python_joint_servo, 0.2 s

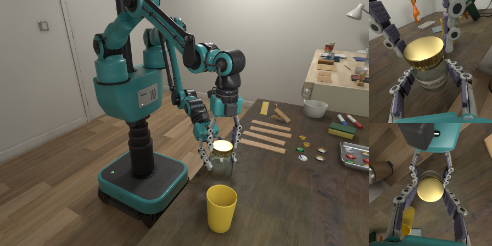R joints 15 60 118 0 90 -147, 702 -365 121, 0 0 -100, 74 67 0, 66. L joints -39 78 146 -1 25 1, 703 -365 49, 71 -57 -42, -62 -78 0, 76. Torso joints 171. Camera 903 -944 499, -45 77 -45, 86 51 0
right.servo_j([0.269, 1.044, 2.067, -0.002, 1.564, -2.573])
right.gripper.move(0.066)
left.servo_j([-0.682, 1.364, 2.544, -0.017, 0.433, 0.019])
left.gripper.move(0.076)
torso.move(0.171)

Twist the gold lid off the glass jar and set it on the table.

right.servo_j([0.269, 1.038, 2.065, -0.001, 1.565, -2.785])
right.gripper.move(0.054)
left.servo_j([-0.682, 1.367, 2.541, -0.014, 0.434, 0.015])
left.gripper.move(0.064)
